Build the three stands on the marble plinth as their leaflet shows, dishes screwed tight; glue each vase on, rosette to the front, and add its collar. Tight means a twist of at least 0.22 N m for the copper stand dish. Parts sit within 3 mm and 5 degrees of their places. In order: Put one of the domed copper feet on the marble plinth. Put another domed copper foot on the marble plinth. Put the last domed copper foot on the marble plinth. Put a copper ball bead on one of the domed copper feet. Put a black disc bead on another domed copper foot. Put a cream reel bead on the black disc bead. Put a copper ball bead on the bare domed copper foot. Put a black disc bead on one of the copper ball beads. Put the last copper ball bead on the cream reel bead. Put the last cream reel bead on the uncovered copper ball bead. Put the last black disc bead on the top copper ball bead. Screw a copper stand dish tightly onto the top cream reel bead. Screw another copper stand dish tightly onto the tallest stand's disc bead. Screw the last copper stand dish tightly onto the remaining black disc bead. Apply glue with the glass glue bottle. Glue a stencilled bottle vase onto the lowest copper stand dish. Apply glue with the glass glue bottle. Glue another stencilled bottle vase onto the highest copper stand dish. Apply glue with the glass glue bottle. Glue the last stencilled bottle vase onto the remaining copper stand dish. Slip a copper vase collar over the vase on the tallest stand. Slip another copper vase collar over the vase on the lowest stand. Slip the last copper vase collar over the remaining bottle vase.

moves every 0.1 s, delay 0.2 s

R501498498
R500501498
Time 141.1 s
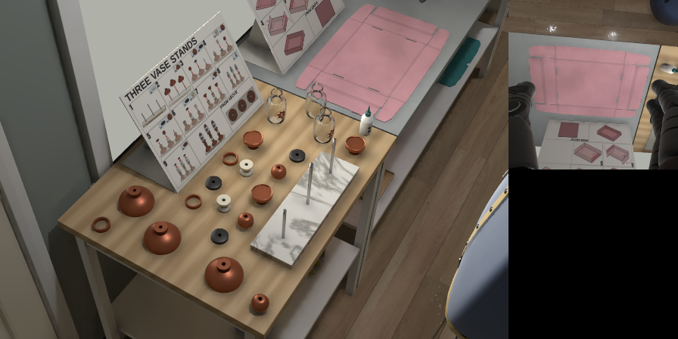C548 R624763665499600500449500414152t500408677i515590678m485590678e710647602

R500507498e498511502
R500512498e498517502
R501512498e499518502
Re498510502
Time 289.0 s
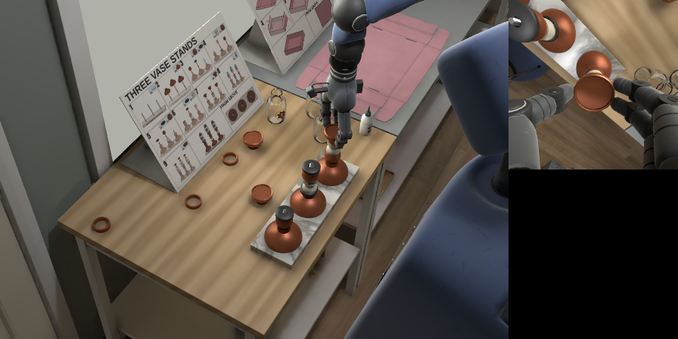C548 R554803557500600500485500599050t500463677i515536678m485535678e651673576

R499499499501548500500t500507498i500496499m500497499
R499499499500550500500t500512498i500492499m500495499e502506501
R499499499500550499500m500494499
R499498499501551499500t500511498i500493499m500494499
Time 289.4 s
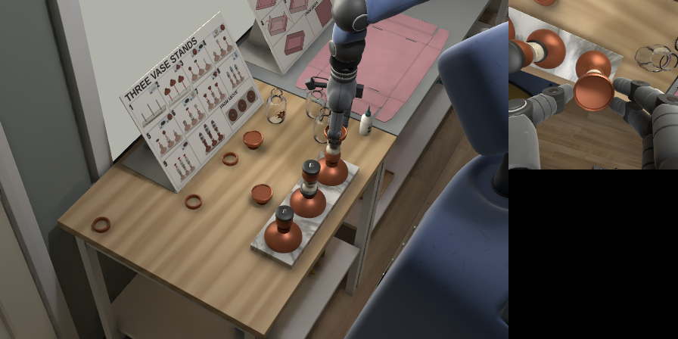C548 R554803557500600500540500592048t500463677i515535678m485534678e652676577

R499498500501550500500e504507501
R500499500501550500500
R500498500501550500500e504506501
R500498500501549500500
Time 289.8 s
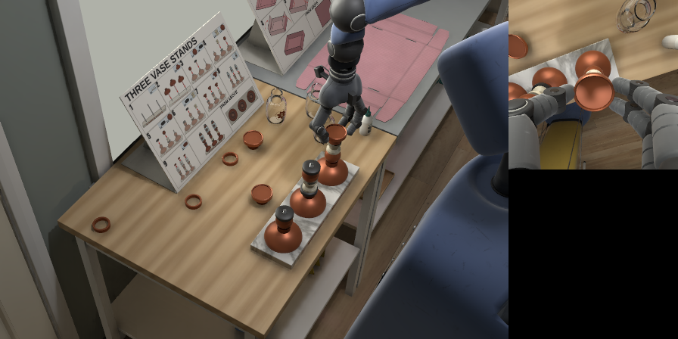C548 R554803557500600500591500542047t500464677i515534678m485533678e652678578

R500499500501549500500e502500500
R501499500500549500500e500496498
R501498500500549499500
R501498500500549499500
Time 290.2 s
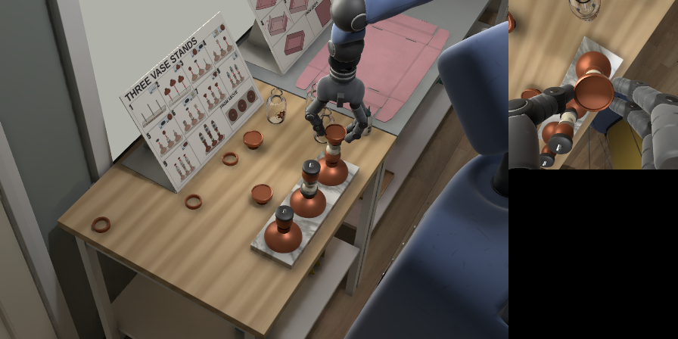C548 R554804558500600500596500472047t500464677i515534678m485533678e652678578

R502499500501550500500e505507501
R502499500501550500500
R502499499501550499500e503505501
R502499499500550499500
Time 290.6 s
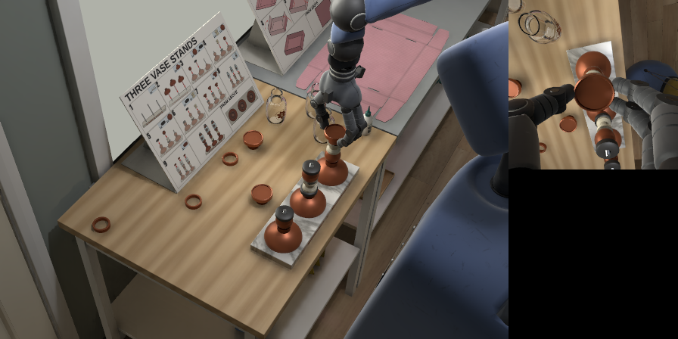C548 R554804558499600500554500416047t500464677i515534678m485534678e653680578

R502499499500550499500e505505501
R502499499501550500500
R502499498501550500500e502505500
R502499498500550499500
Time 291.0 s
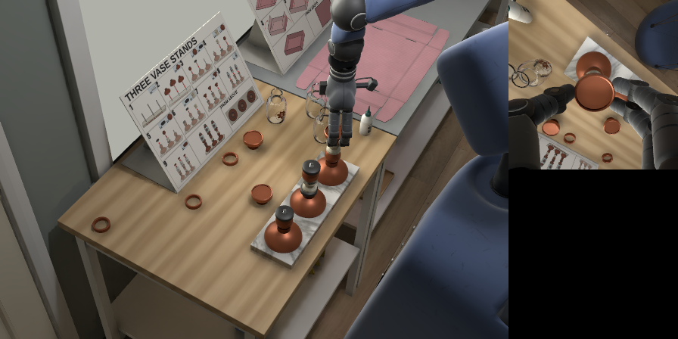C548 R554804558500600500484499401047t500465677i515535678m485534678e653682578

R502499498500550499500
R502499497501550499500e503505501
R501499497501550500500
R501499497500550500500m500492498e502504500
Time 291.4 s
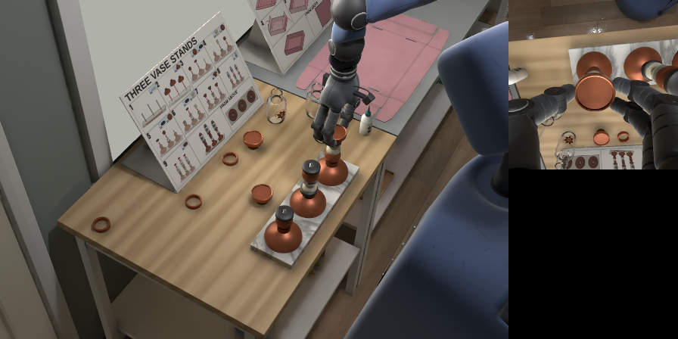C548 R554804558500600500422500437047t500465677i515535678m485534678e654684578

R501499497500550499500
R500499497500550499500
R500499497501550499500e502505501
R500499498501550500500
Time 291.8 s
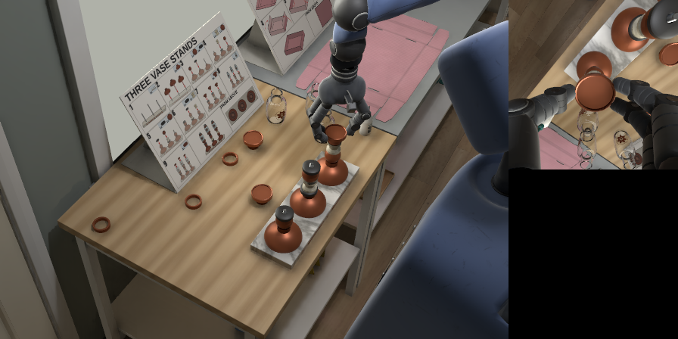C548 R555804558500600500400500505047t500465677i515535678m485534678e655686579

R499499498501549500500e500503500
R499498498500549500500
R499499498500536499500
R500499499500516500500
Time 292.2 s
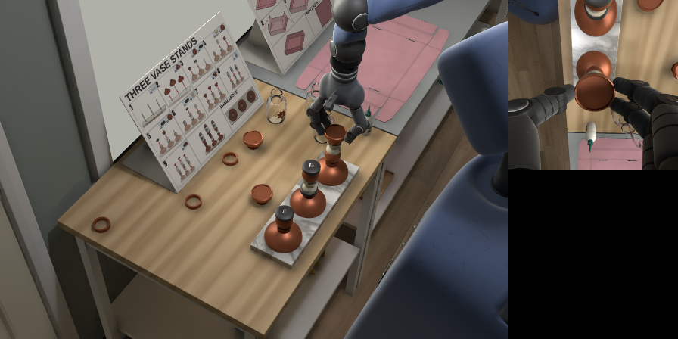C548 R555804558500600500428500569047t500465677i515535678m485534678e655687579

hold
R500498499500500500500
Rt500509498m500494499
R500499498500501500500t500504499i500497499m500497499e500497499
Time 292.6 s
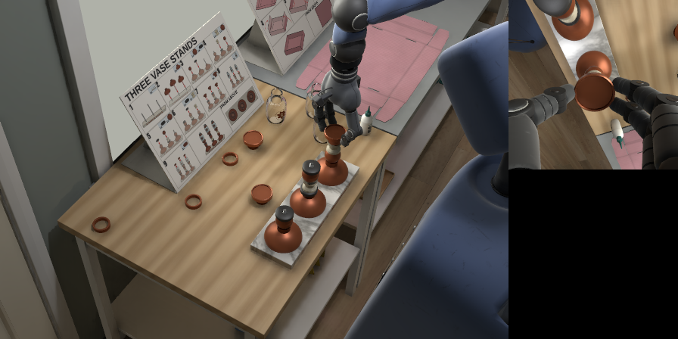C548 R554804558500600500446500584047t500465677i515534678m485534678e655688579

R500499498500502500500t500499500i500501500m500501500e500494499
Rt500498500i500502500m500502500e500493499
R500498499500498500500t500497500i500503500m500503500e499492498
R500498499500484500500t500496500i500504500m500504500e499492498
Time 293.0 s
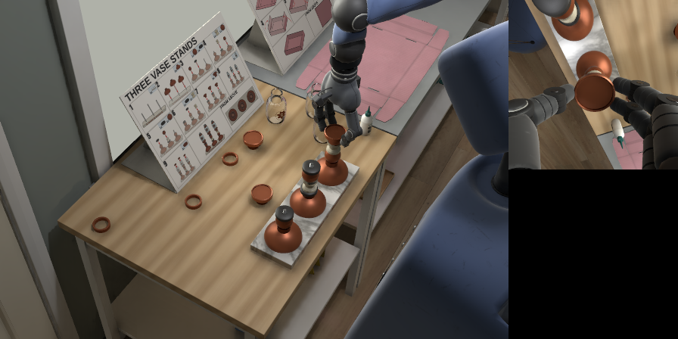C548 R554804557500600500447500585049t500463677i515536678m485535678e654685579

R500498498500465500500m500502500
R500498498500454500500m500502500e501497499
R501499499500451500500
R500499499500450500500e500496499
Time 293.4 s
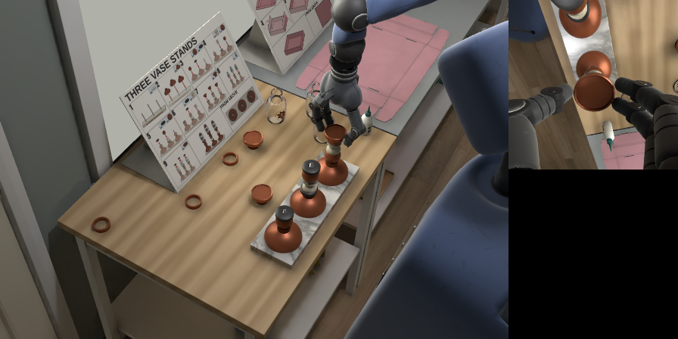C548 R554804558500600500429500570056t500460677i515539678m485538678e654682578

R500499499500450500500
R500498499500450500500
R500498499499451500500e501498499
R500498499499451500500
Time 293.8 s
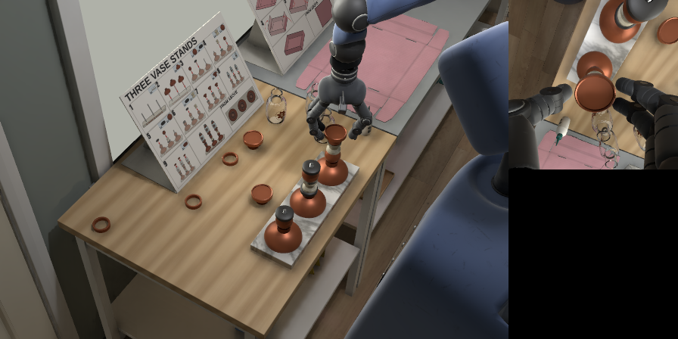C548 R555804558500600500400500496057t500459677i515540678m485539678e653680578

R500498499500451500500e500496499
R500499499500451500500
R499499499500452500500
R499499499500452500500
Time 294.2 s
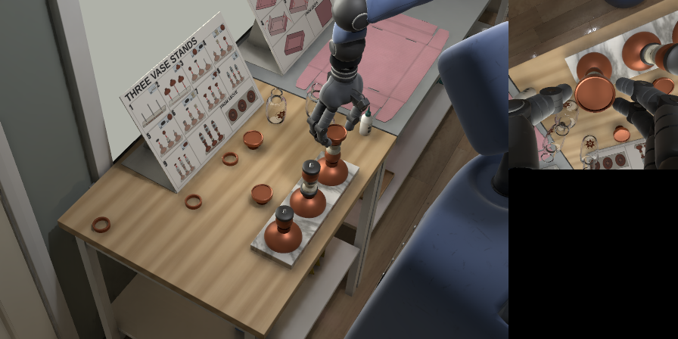C548 R555804558500600500427500432057t500459677i515540678m485539678e653678577

R499498499500451500500
R499498499500451500500
R499499499500451500500e501499500
R499499498500450501500
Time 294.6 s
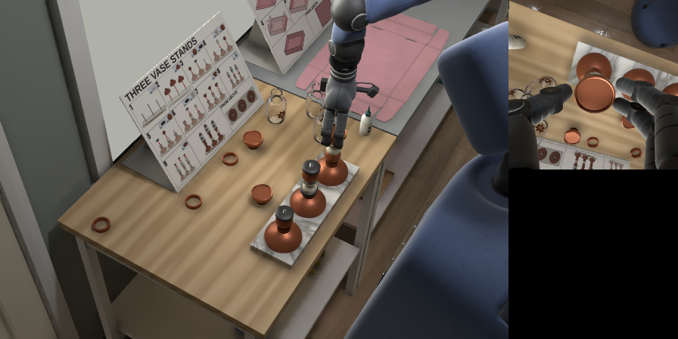C548 R554804558500600500489500401057t500459677i515540678m485539678e652678578

R499498498500451501500e502497499
R500498498500451500500
R500498498500451500500e500496499
R500499498500450500500
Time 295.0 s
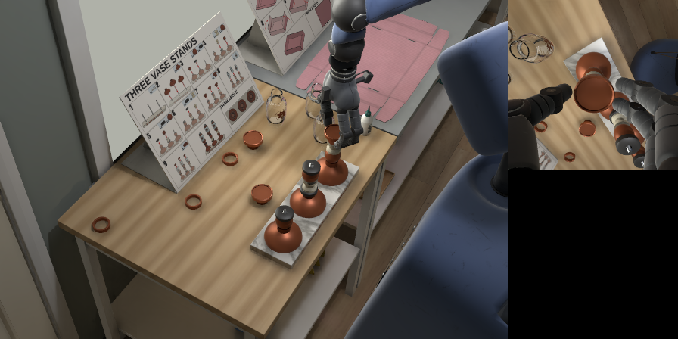C548 R554804558500600500557500418057t500459677i515540678m485539678e651676577

R499499498500451500500e499496499
R500499498500451500500
R500498498499451500500e500496499
R500498498499463500500
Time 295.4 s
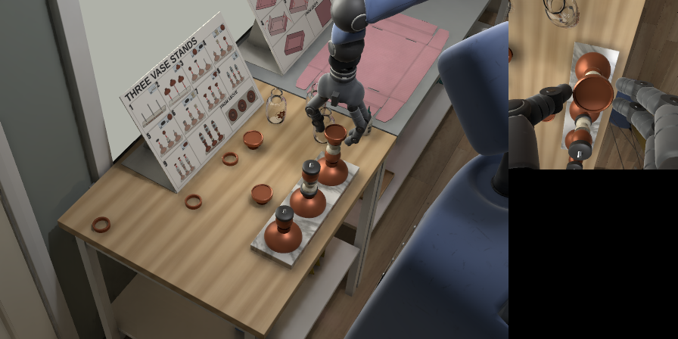C548 R554804558500600500597500476057t500459677i515540678m485539678e650674577

R499498499500482500500
hold
hold
Rt500501500i500499500
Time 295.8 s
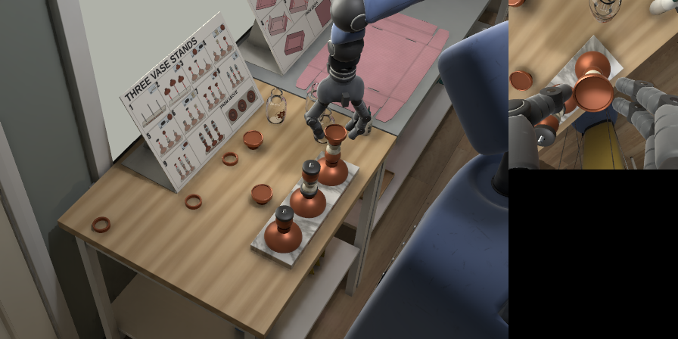C548 R554804558500600500598500519057t500459677i515540678m485539678e650673577

R500499497500499500500t500505500i500495500m500496501
R500498496500498500500
Rt500505500i500495500m500495500
R500498498501505500500t500500499i500495500m500494500
R500499499501522500500i500499500m500494500
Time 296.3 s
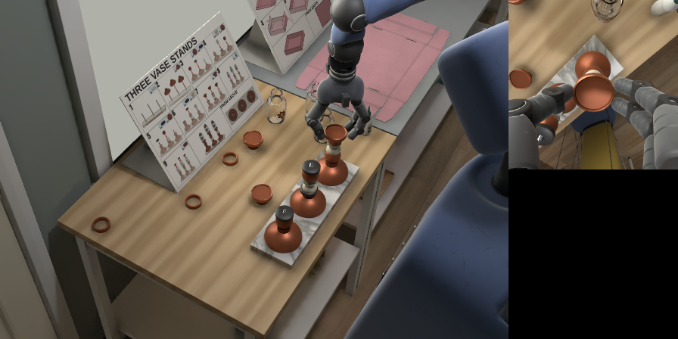C548 R554804557500600500598500520051t500463677i515536678m485536678e650673577

R500499499500539500500t500502500m500499500e505505501
R499499499500547500500t500511498i500495498m500496498
R499498499501549500500t500519496i500489497m500490497
R500499499501549500500t500522494i500485496m500485496e505507501
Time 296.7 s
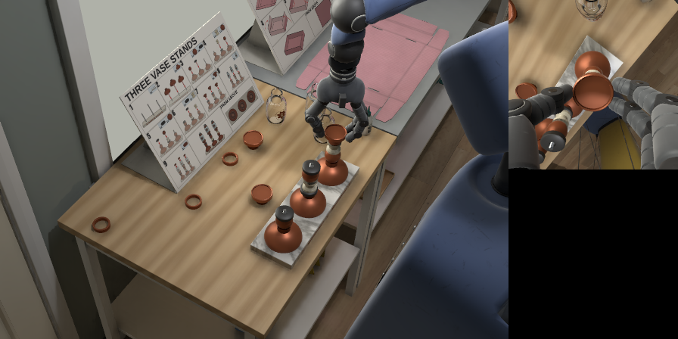C548 R554804557500600500598500482049t500462677i515535678m485533679e650674577

R501498499500549500500
R502498499500549500500i500484496m500485496e504506500
R502498499501549500500
R502498498501549500500
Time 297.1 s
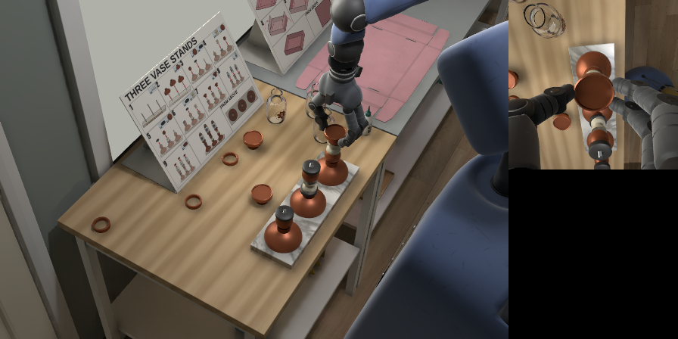C548 R554804558500600500563500422046t500465677i515534678m485533678e652677577

R502498498500549500500e503506500
R502498498500548499500
R502498498500549499500
R502498498500549500500e503506500
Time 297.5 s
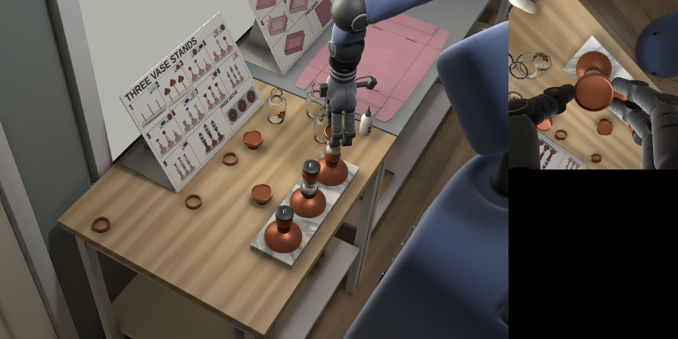C548 R554804558499600500497500400046t500465677i515533678m485533678e652679578

R502498497500549500500
R502498497500547500500
R502498497500541499500e502505501
R501498497500534499500
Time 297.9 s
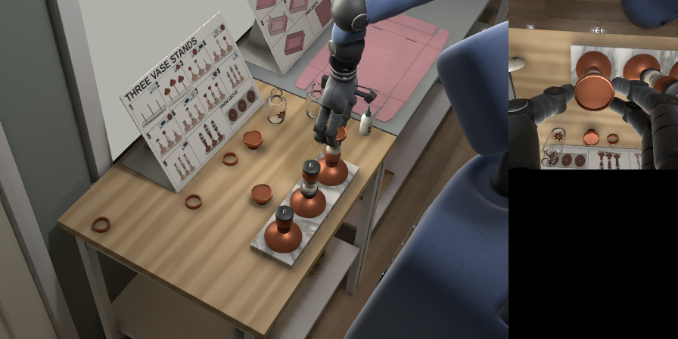C548 R554804558499600500433500426046t500465677i515533678m485533678e654681578

R501498496500531499500
R501498496500528500500
R501498496500518500500
hold
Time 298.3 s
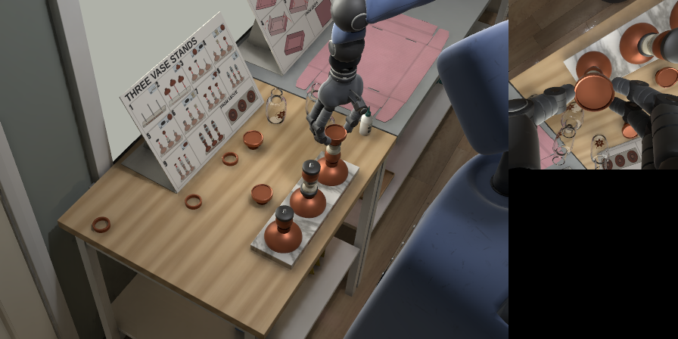C548 R554804558500600500407500463046t500465677i515533678m485533678e654682578

hold
hold
R501498497500510499500t500522493i500484496m500484496e500499500
R500498498500521499500
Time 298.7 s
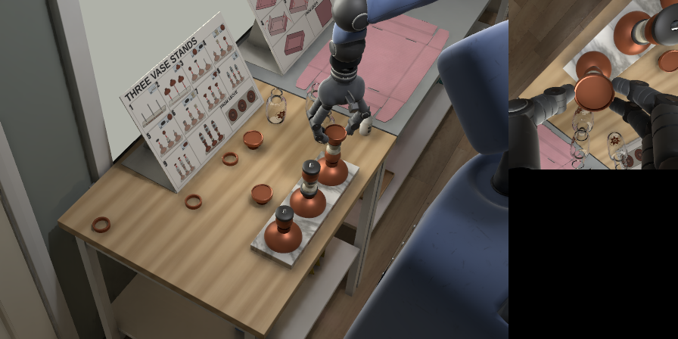C548 R554804558499600500402499478046t500465677i515533678m485533678e654683578

R500498498500525500500
R500498498500524500500
R500498498500516500500
Re499497499
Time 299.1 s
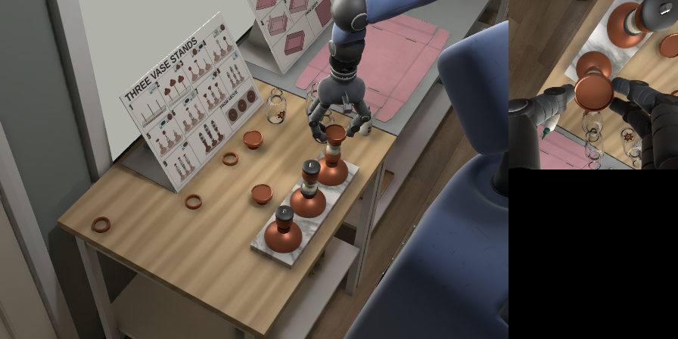C548 R554804558499600500400499505046t500465676i515533678m485533678e654684578

hold
hold
Rt500517495i500487497m500487497
R500497498t500506499i500496499m500496499
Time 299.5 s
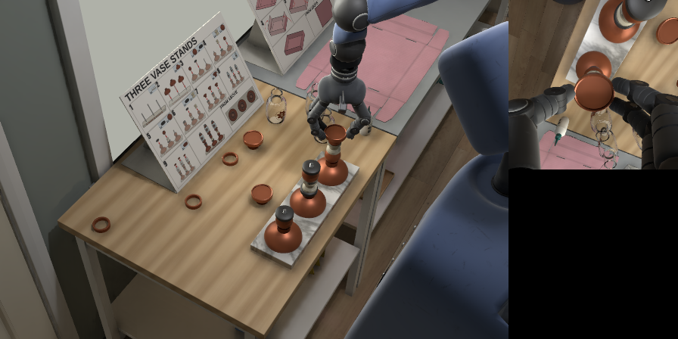C548 R554804558499600500401499514046t500465676i515533678m485533678e654682578

Rt500499500i500501500m500501500
R499495498t500498500i500502500m500502500
R497486500501500499500t500497500i500503500m500503500
R494480502500496499500t500497500i500504500m500504500
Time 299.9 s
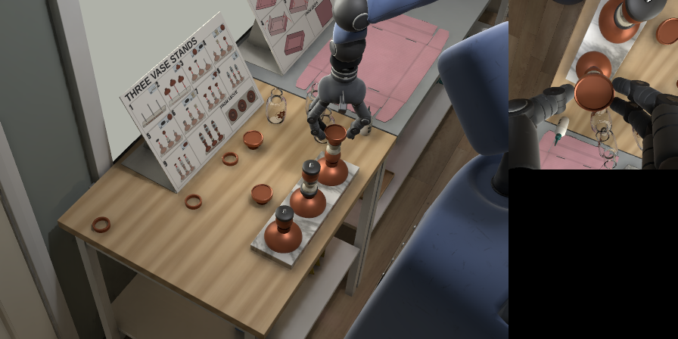C548 R554803558499600500401499514050t500463677i515535678m485535678e654682578

R488485505500482500500t500495500i500505500m500505500
R482497509500467500500t500496500m500504500
R477506512500458500500t500498500e478499503
R474510514500455500500e474498503
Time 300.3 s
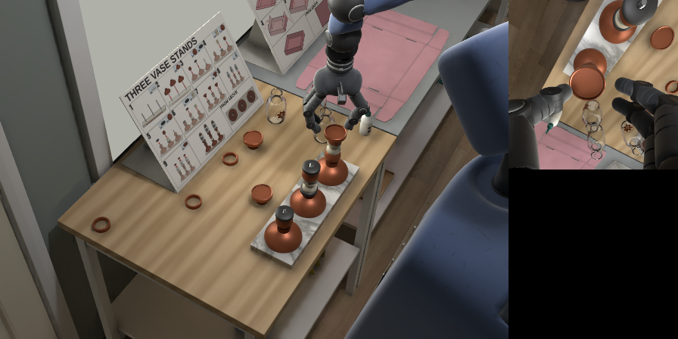C548 R550799560500600500401500489059t500458677i515540678m485540678e650679578

R474510514500455500500e474499503
R474510513500455501500e473501502
R474510513500455501500e475501502
R474511514501455501500e473501501
